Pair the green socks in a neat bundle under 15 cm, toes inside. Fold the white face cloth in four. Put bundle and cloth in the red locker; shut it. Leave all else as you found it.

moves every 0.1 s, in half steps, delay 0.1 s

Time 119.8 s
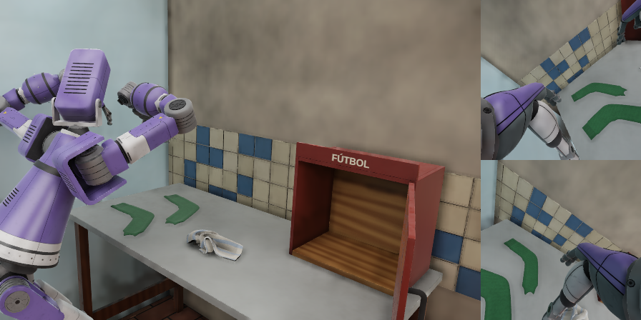C513 R415578652500600500574500567096t515488623i524605624m506606625r490540566e453543585 L344568691500600500426500433096t515512623i524395624m506394625r490460566e264552650

hold
hold
hold
hold
hold
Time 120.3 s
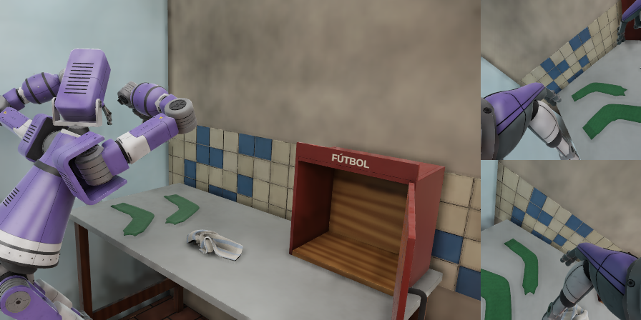C513 R415578652500600500574500567096t515488623i524605624m506606625r490540566e453543586 L345568691500600500426500433096t515512623i524395624m506394625r490460566e264552650

hold
R509528499509500504500t500502501i500496501m500498500e515502479 L514522512501506495500t500498500i500504501m500502500
R520560498519500507500t500507501i500490501m500493500e534518463 L531546528502514487500t500493501i500510501m500507500
R531590497525502511500t500511501i500486501m500488500 L549570543501522483500t500489501i500514501m500512500
R533608501529502513500t500512501i500488500m500488500 L559584551502526480500t500485501i500512500m500512500
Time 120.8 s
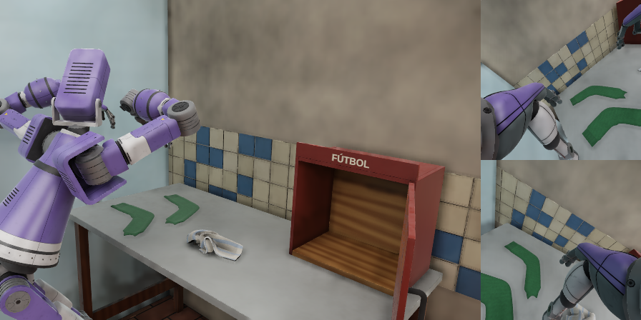C513 R418586652497600509575496567093t515492624i524598626m506602625r490540566e456544582 L349574695506600500421505438093t515508624i524402626m506398625r490460566e264555652

R529618508522508510500t500512500i500489500m500488500 L561590554503528477500t500487500i500511500m500512500
R524620516513514506500t500512500i500489500m500488500 L562592556504528476500t500488500i500511500m500512500
R517618527504522502500t500512500i500489500m500488500 L561592559505526478500t500487500i500511500m500512500
R512616535497526499500t500513500i500489500m500488500 L561592559505524481500t500486500i500511500m500512500
R508614540488530496500t500511500i500495500m500489500 L563592558502522485500i500505500m500511500
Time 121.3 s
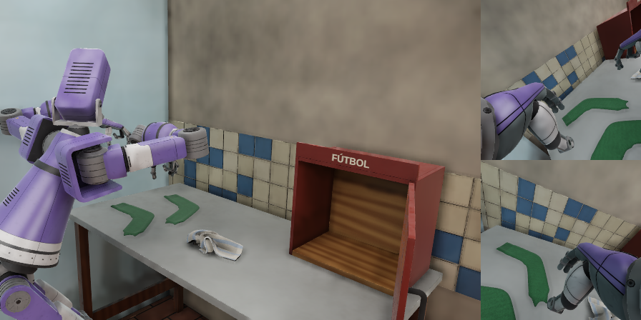C513 R424617657493597522582493556056t515511624i524580626m506583625r490540566e464564580 L366598709525597499411522460054t515488624i524420626m506417625r490460566e268565662

R505612544484534493500t500508500i500495500m500495500 L565592557503520489500t500498500i500505500m500505500
R504610545482534494500t500502500m500496500 L566592558503518493500t500498500m501504500
R503602540482532494500t500499500i500498500m500499500 L566588558505514497500t500498500i500504500r500500499
R503594536485528495500t500506499i500496499m500495499r500500498e441568557 L569590559505512504500t501488498i499507499m500506499r500500497
R502584534488524496500t500502500i500499500m500499500r500500499e445586540 L570588558505510509500t500499500i500501500m500501500r499500500
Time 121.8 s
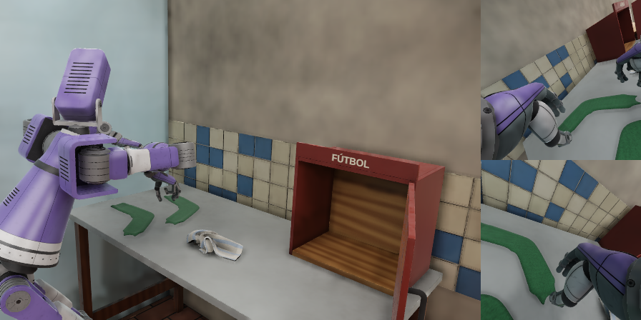C513 R426645667502600508595495531040t515519624i524574626m506574625r490540566e451579599 L383621724531595496407529475038t515480624i524427626m507427625r490460566e283576679

R502576527491520496500t500505499i500497499m500497499e451592523 L569586556506506513500i500498500r500500501
R501570518492514498500t500498500i500501500m500501500r500500501e456584513 L571586555506502517500
R501552509496508498500i500501500e472556503 L568582555505500520500
R501536502e486536497 L563576550504500519500
R500520500e495520496 L557574547504500519500
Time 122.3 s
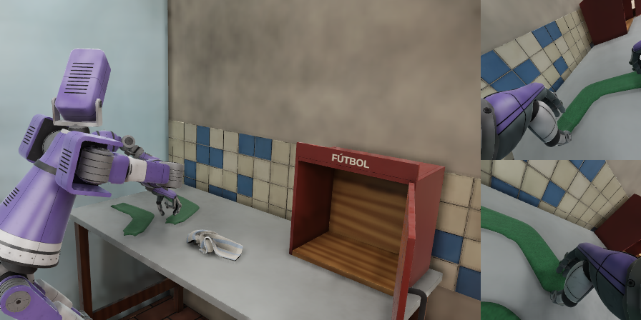C513 R426662672505600501598495518036t515521624i524572625m506572625r490540566e440599605 L401643738517599498403516481037t515479624i524427625m506427625r490460566e308590691

Re500508496 L552570543505500516500
L540562534506500513500
L529558525503500510500
L516550514
L506536506
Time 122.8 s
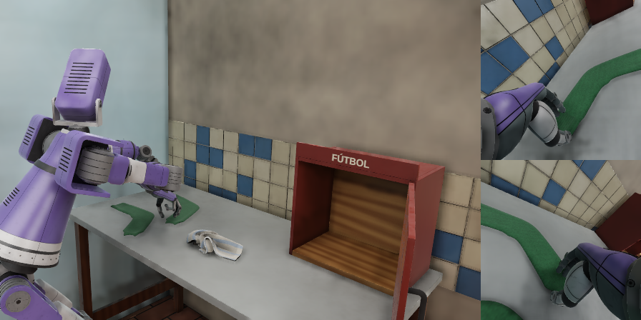C513 R426664672505600501598495518037t515521624i524573625m506573625r490540566e439602605 L411662747505600500402505482037t515479624i524427625m506427625r490460566e337599692

L499520503
hold
hold
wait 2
R500504500 L500504500501500502500
R500508500 L500508500
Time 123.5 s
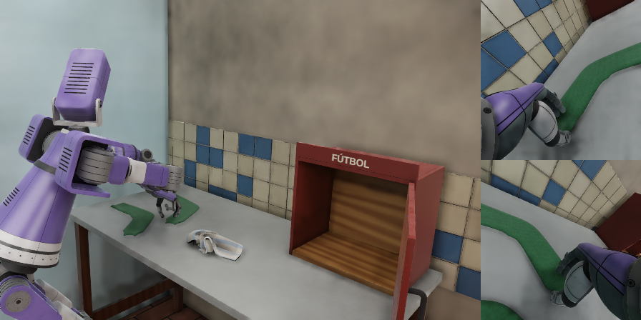C513 R426664672505600501598495518037t515521624i524573625m506573625r490540566e439602605 L411664747505600501402505481037t515479624i524427625m506427625r490460566e338601691

R500512500 L502510499
R500512500500498500500 L502512499500498500500
R500510500 L500512500
R500510500 L498512501
R500510500 L500510500
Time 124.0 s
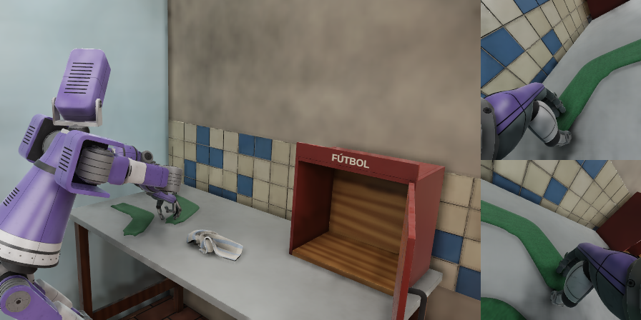C513 R426667672505600501598495519037t515521624i524573625m506573625r490540566e438603605 L412667747505600501402505481037t515479624i524427625m506427625r490460566e339602691

R500512500 L500510500
R500500500 L500500500
hold
hold
hold
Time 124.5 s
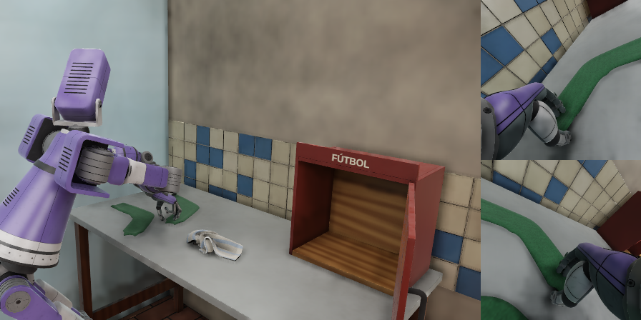C513 R426668672505600501598495519037t515521624i524573625m506573625r490540566e438603605 L411668747505600501402505481037t515479624i524427625m507427625r490460566e339602690

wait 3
R500502500t500501500 L500502500t500499500i500501500m500501500
R500504500t500504500i500496500m500496500 L500504500t500495500i500505500m500505500
R500506500 L502506499
Rt500504500i500496500m500496500e497514495 L502508499t500495500i500505500m500505500
R505506501t500504500i500496500m500496500 L504508500t500495500i500505500m500505500
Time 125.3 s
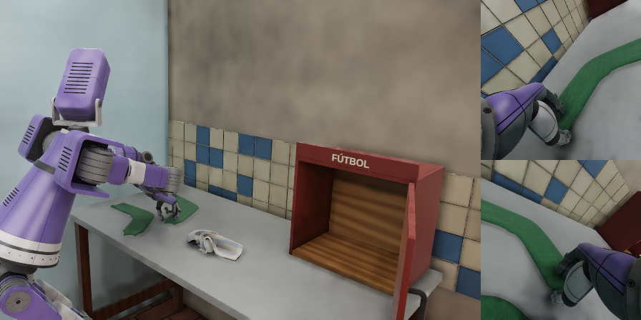C513 R426668672505600501598495519032t515522624i524569625m506569625r490540566e438603605 L411667747505600501402505481032t515478625i524431626m506432625r490460566e339602690

R510506501t500504500i500496500m500496500e500516493 L507508500t500494500i500505500m500505500
R510506501i500496500m500496500 L508508502i500506500m500505500
R510506501t500505500i500496500m500496500 L508508502t500493500i500506500m500505500
R511506503t500505500i500496500m500496500 L510508501t500492499i500506500m500505500
R511506503t500506500i500495500m500496500 L510508501t500492499i500506500m500505500
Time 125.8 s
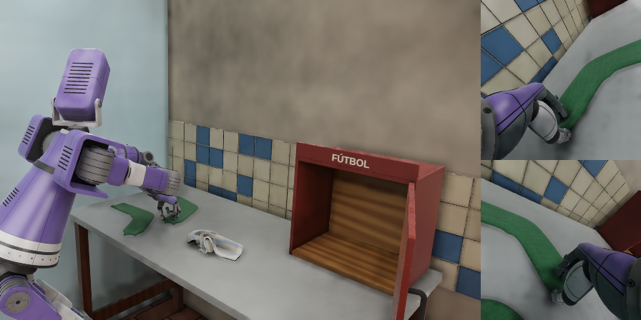C513 R427668672505600501598495519024t515524625i524563625m506563625r490540566e438606603 L413667747504600501402505481020t514474625i524440626m506440625r490460566e342602690

R510508501t500506500i500495500m500496500 L508508502t501492499i500506500m500505500
R510508501t500507499i500495500m500496500 L508508502i500506500m500505500
R512508500t500508499i500495500m500496500 L508508502t500494500i500506500m500505500
R512508500i500495500m500496500 L507506500t500495500i500506499m500505500
R510506501t500506500i500495500m500496500 L507506500t500494500i500506499m500505500
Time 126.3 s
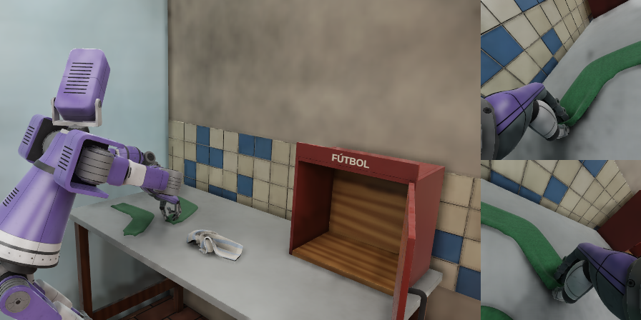C513 R429668672505600501598495519013t515529624i524556625m506557625r490540566e439606603 L415668748505600501402505481005t515468625i524448626m507447625r490460566e344602690

R510506501t500505500i500495500m500496500 L507508500t500493500m500505500
Rt501506500i500495500m500496501 L507508500t500492499i500503499m500505500
Rt501507499i500495499m500496500 Lt500491499
Rt500507500i500495499m500495500 Li499500500m500502499
Rt500507500m500495500 Lt501486496i498503499m499505497r500500499
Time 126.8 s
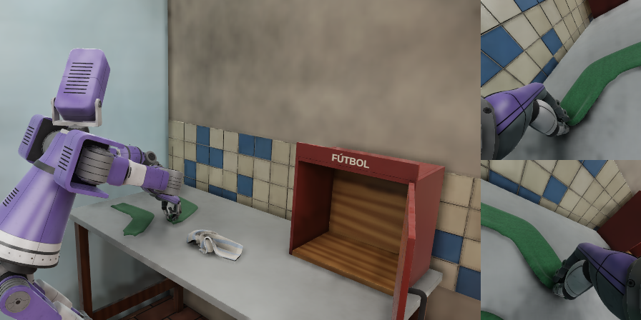C513 R430668673505600501598495519001t515534625i524549625m506551625r490540566e439605603 L416667748505600501402505481000t515466626i524452625m507452626r490460566e346602689

Lt502478493i497507497m498509495r500500497
Rt500509499 Lt502475490i497510496m498511494
R503508501i499500500 Lr500500497
Rt501515496i498496499m500494497r500500499 Lr500500497
Rt502521492i497493497m499491495r500500497 Lr500500497
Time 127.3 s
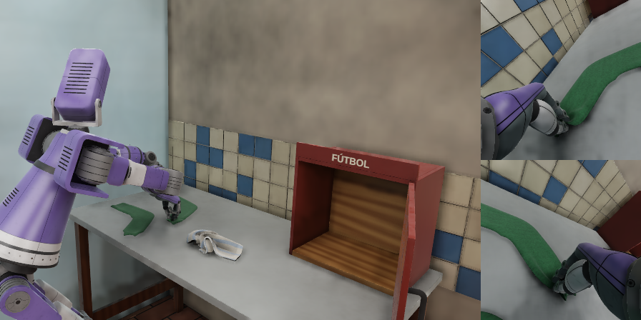C513 R430667673505600501598495519000t514536626i524548625m506549626r490540566e439605603 L416667748505600501402505481000t514464625i524452625m504453625r490460563e346602689

Rt503525490i497490496m499489494 Lr500500497
Rr500500497 Lt503476491r500500497
Rm499489494r500500497
Rt502524491i498496498 Lr500499497
Rr500500497
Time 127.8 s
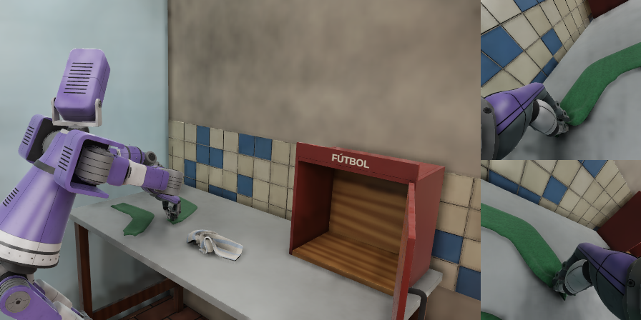C513 R430668673505600501598494519000t515538625i523543623m506549626r490540561e439605603 L416667748505600501402505481000t514464625i524452625m504453625r490460558e346602689

Rr500501497
Lr500499499
Rr500501497
R502492499 L498492501r499498499
R499470498r500501498 L496470500501500497500
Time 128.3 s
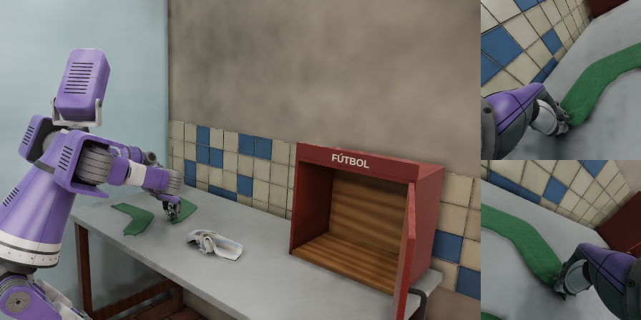C513 R430667673505600501598495519000t514538625i523543623m505549626r490541557e439605603 L416667748505600501402505481000t514464625i524452625m504453625r490458556e346602689

R497440499501500497500 L493440500
R492416498500500496500r500502499 L490418495500500496500
R487412489500498496500 L480412486500498496500
R482422478500494496500e521452499 L467420473501494495500e408460511
R478436464501490497500e527440495 L450434456501490495500e387460503
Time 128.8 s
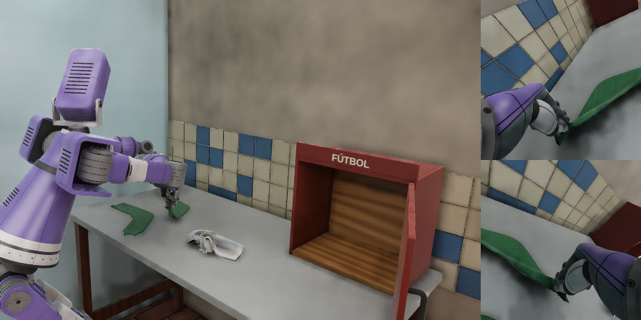C513 R428650671508600501598492520000t514538625i523543623m505549626r490544556e442598604 L413650746508600502402508480000t514463625i524452625m504453625r489457555e334596693

R475452454501486497500e528434492 L439452441500488496500e383464492
R473466448500486496500e526438489 L432468434500486496500
R472472447500484496500e520436490 L431472432500484496500
R470476446501484497500e514430492 L429476429500484496500
R467482445499484498500e503432498 L430482430499486498500
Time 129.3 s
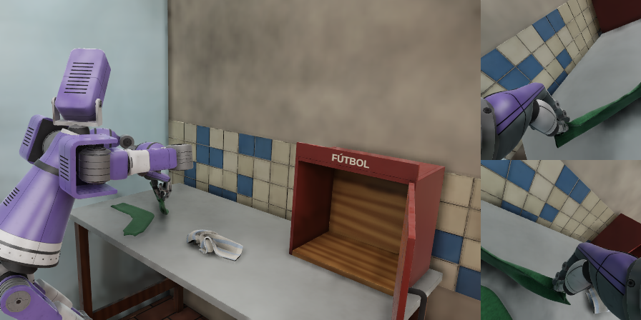C513 R421639659511599504594488533000t514538625i523543623m505549626r490544556e449582602 L396639731511599505406513467000t514463625i524452625m504453625r489457555e304586690

R460498449497488499500e491446508 L429498438497488499500
R450516453497492502500e485482514 L427516446497490502500
R445534463498494504500e486532516 L432536457498496504500
R442552470497496507500e483578515 L439552465496498505500
R448560476497500507500e480600510 L447558474496500505500
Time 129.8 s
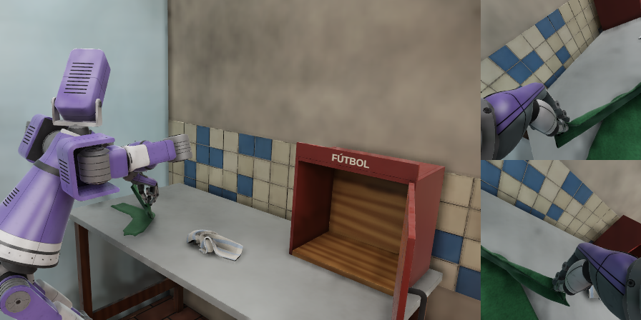C513 R409642647510599504590489541000t514538625i523543623m505549626r490544556e447574604 L377642716510599505409511459000t514463625i524452625m504453625r489457555e284579680

R453558480497500507500e476602503 L453558480497500507500
R458558481496500505500e477592497 L458560481497500507500
R462556483498500504500e476572498 L464556482496500505500
R468554486e478554499 L468552486498500504500
R477550488499500503500e481548495 L475548489
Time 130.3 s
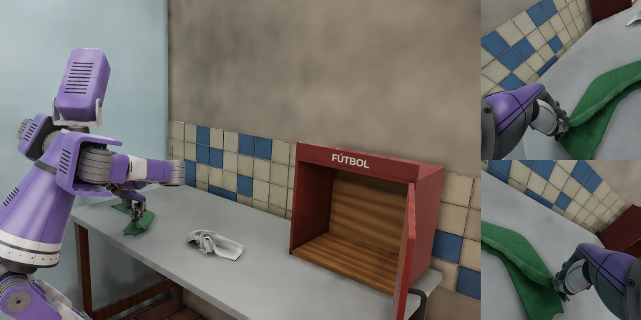C513 R398657642505600502591494541000t514538625i523543623m505549626r490544556e441597604 L366657711506600502409506459000t514463625i524452625m504453625r489457555e280577676

R484542493e488542491 L483544492
R491534496e490534492 L492534495
R496520498e494520494 L497520499
hold
L500502500
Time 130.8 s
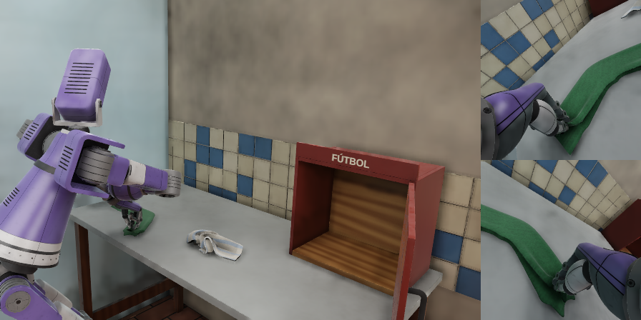C513 R395666640505600502591495541000t514538625i523543623m505549626r490544556e438607603 L363666710505600502409506459000t514463625i524452625m504453625r489457555e280578677

hold
L500500500
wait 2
R500498500t503522492i498497499m500490495 L500498500t503479492i497507497m502508496
R500496500t502509496i501507502m501502498r500498503 L500496500t501494498i500492502m502496500r501501503
R500494500t501489499i502523503m500514499r500499505 L500494500t501518500i503474503m502470502r501503506
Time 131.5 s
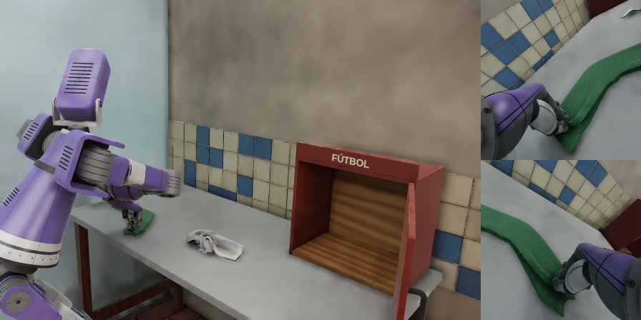C513 R395665640504600502591495541000t514538625i523543623m506549626r490544556e438607603 L363666710505600502409506459000t514463625i524452625m505453625r489457555e280578677

R500492500t499479500i501531502m500525500r500498507e500488504 L500490500t500530499i501464501m500460500r500502506
R500486500t499474500m499522500e501480509 L500484500t500533499i501469499m499466499r500502507
R500478500t500484500i499516499m499517500r500499505e500474512 L500478500t500520499i498485498m499482498r500501506
R500470500r500499504e503468512 L500472500i498491498
R500466500t500499500m500503500e501464513 L500468500m500498500
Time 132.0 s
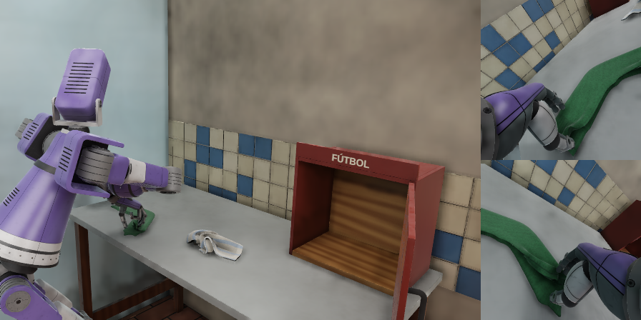C513 R395662640505600502591495541045t515516625i523577626m506576625r490541564e439601605 L363661710505600502409506459065t515494624i525416626m506412625r490460565e279576675

R500470500e502468511 L500472500
R500478500e500478507 L500478500i500498500
R500488500e500486504 L500486500
R500496500
hold
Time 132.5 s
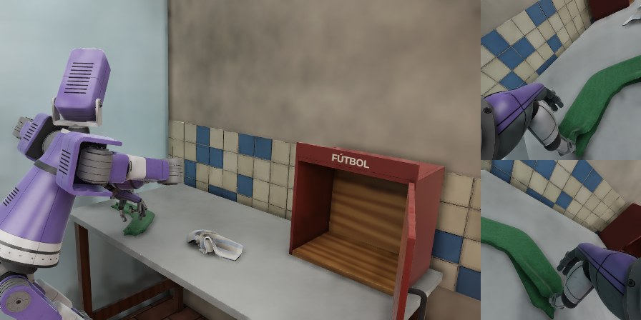C513 R395656640504600502591495541047t515515625i523578625m506578625r490540566e439596607 L363656710505600502409506459069t515495624i524411625m506411625r490460566e277575674

hold
R533474485500506500500e528476485 L506494487501520502500
R569452467499510503500e561440465 L515488470501540502500
R595458456499510503500e579400452 L523488453502548503500
R604482451499508503500e571388443 L526494442502548503500
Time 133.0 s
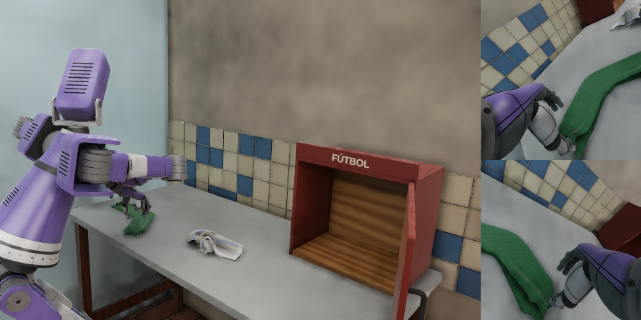C513 R401651637504600502592496538047t515515625i523578625m506578625r490540566e445590603 L364654707505600502404505472069t515495624i524411625m506411625r490460566e277574674

R607494449498508501500e569416425 L528496434502548503500
R609498448498508501500 L531498427501550502500
R607500449498506501500 L533500426499548503500
R612500449498506501500 L532500425500550504500
R611500447498506501500e551488371 L531500427502548503500
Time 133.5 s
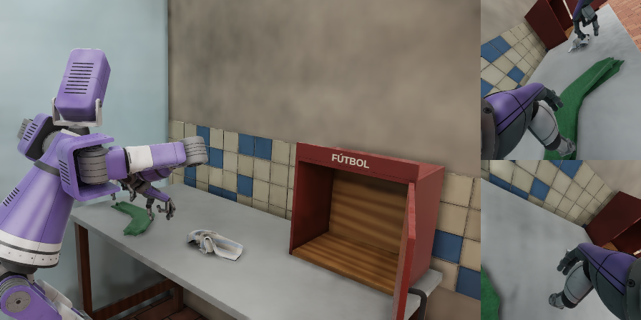C513 R429648624502600501595498532047t515515625i523578625m506578625r490540566e464572582 L371653690503600502401503515069t515495624i524411625m506411625r490460566e281577677

R609500448501508502500 L531500427501548502500
R609500448501508502500 L531500427499548503500
R607500449500506500500 L532500429500548504500
R609500448500506500500 L532500429502548503500
R610500450500508500500 L531500427502548503500
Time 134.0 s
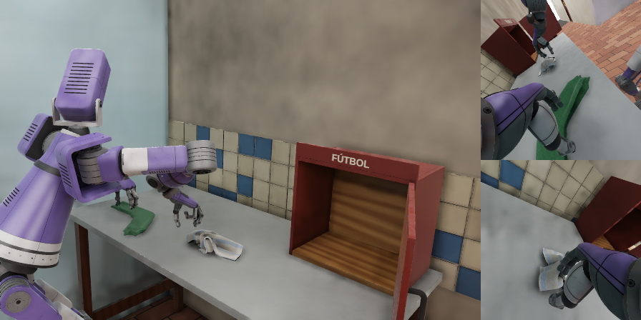C513 R460648609501600501597499526047t515515625i523578625m506578625r490540566e473569542 L380653669501600503419499559069t515495624i524411625m506411625r490460566e293586685

R607498449498508501500e489514397 L531500427501546502500e565528526
R609500448498508501500e483518407 L531502427501548502500
R609502448500508500500e481516423 L533502426500548504500
R604506451500508500500e483516440 L533504426500548504500
R591512457501508502500e486516457 L533512426502548503500
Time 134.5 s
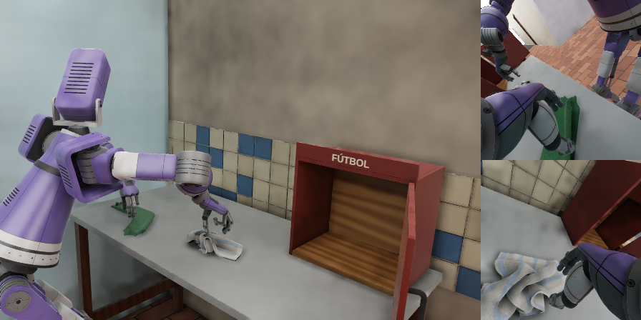C513 R485649597499600500598501520047t515515625i523578625m506578625r490540566e470571522 L387654652500600504448496585069t515495624i524411625m506411625r490460566e308592690

R568516466501506502500e491514477 L528518431501546502500
R539508483500504500500 L524520443501540502500
L516522457499532503500
L510514478501518502500
L503506493500506500500
